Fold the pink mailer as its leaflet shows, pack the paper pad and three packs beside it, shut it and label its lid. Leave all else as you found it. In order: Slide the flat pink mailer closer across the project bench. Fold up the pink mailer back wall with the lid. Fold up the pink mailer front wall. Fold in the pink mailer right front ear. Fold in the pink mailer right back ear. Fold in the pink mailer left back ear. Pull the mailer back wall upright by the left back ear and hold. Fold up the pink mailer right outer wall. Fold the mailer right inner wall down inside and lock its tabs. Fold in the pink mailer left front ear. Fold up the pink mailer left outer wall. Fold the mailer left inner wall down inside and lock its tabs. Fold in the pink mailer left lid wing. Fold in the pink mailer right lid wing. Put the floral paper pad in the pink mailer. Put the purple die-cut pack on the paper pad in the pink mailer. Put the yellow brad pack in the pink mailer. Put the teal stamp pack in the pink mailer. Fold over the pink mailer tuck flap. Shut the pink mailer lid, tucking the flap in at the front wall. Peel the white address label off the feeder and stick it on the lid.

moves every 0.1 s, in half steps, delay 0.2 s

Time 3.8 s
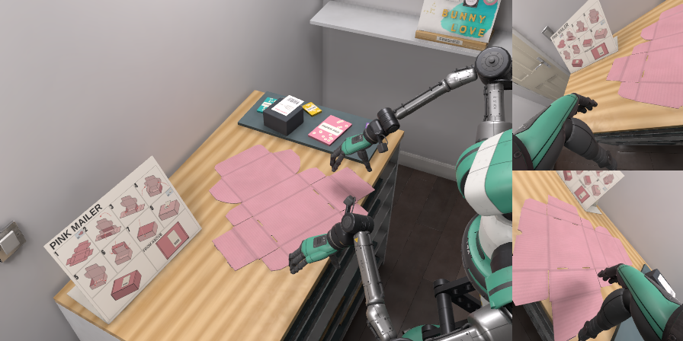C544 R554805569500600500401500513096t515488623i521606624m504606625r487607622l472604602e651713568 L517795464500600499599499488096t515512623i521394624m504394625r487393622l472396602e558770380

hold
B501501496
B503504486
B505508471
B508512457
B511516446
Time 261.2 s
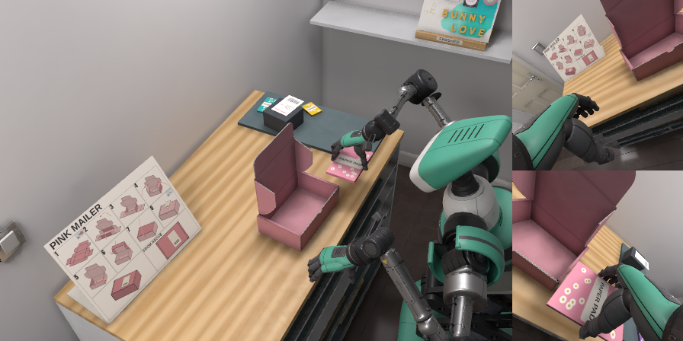C544 R549796564499600501414499552096t515492624i521604624m504604625r488603621l473596606e614766623 L528789451500600499593500464077t515499625i521407626m504407625r488407621l472405607e594795393

R448496429e448476435
R446496430499502502500
R442498433499502502500
R440502436
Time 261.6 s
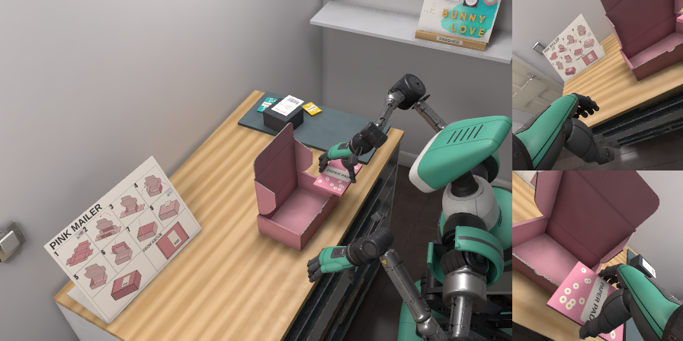C544 R537795548500600501415499553096t515492624i521604624m504604625r488603621l473597606e602761609 L528789451500600499593500464077t515499625i521407626m504407625r488407621l472405607e594795393

R436504445
R432504457
R428506470e472506445
R425508484e476508450
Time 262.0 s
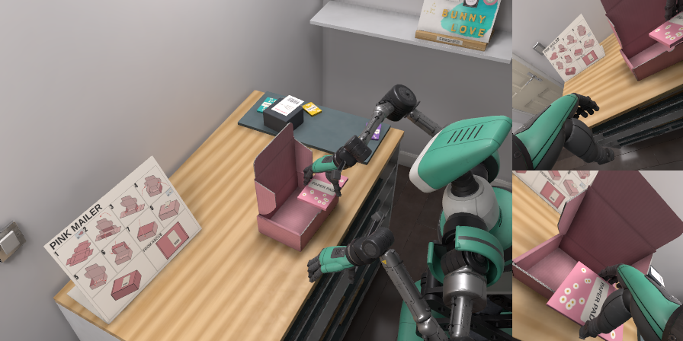C544 R524796536500600501415500553096t515492624i521604624m504604625r488603621l473597606e592761594 L528789450500600499593500464077t515499625i521407626m504407625r488407621l472405607e594795393

R445506494
hold
R496498503
hold
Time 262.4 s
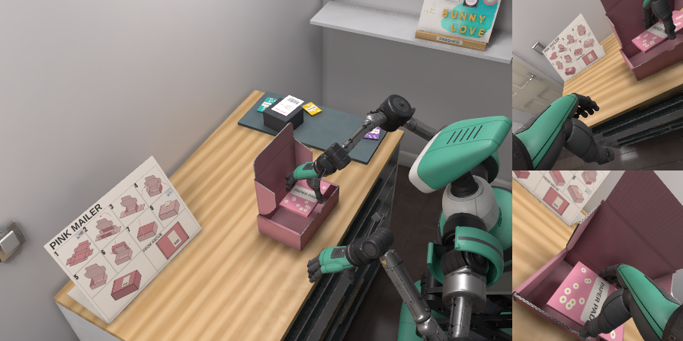C544 R512798533500600501415500553096t515492624i521604624m504604625r488603621l473597606e588763586 L528789450500600499593500464077t515499625i521407626m504407625r488407621l472405607e593795393

hold
hold
R490526506t499527503i500490502r500493502
R482550513
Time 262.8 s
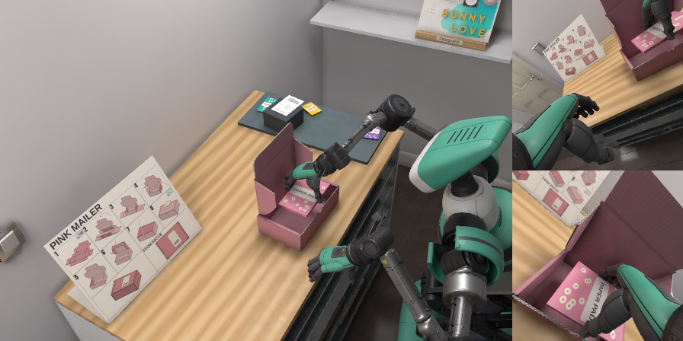C544 R512798533499600501415499553096t515492624i521604624m504604625r488603621l473597606e588763587 L528789451500600499593500464077t515499625i521407626m504407625r488407621l472405607e593795393

R482562513500498500500
R486560511t499528503m500488501r500495501
R491560504e495520511
R496556503
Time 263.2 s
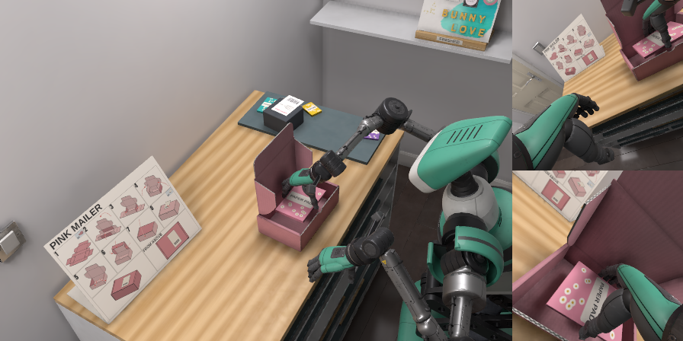C544 R509810536499600501415499553096t515491624i521604624m504603625r487603622l473597606e586769589 L528789451500600499593500464077t515499625i521407626m504407625r488407621l472405607e593795393

R499548502
R500542500
R500530500
R502520501t499521503i500493502m501490501r500497501
